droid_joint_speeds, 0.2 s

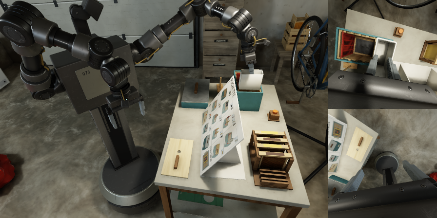R joints 149 -6 -133 101 -29 49 -158, 457 -10 311, 0 0 -100, 0 -100 0, 110. L joints -21 124 1 85 -60 22 -32, 453 691 243, 17 17 -97, 72 -69 0, 27. Torso joints 727. Base. Camera 1068 -163 846, -69 35 -64, 52 85 -10

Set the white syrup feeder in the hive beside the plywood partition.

[0.00, 0.00, 0.00, 0.00, 0.00, 0.00, 0.00, 0.00, -0.01, -0.01, 0.01, 0.01, 0.00, -0.01, 0.03, 0.73, 0.000, 0.000, 0.000, 0.00]
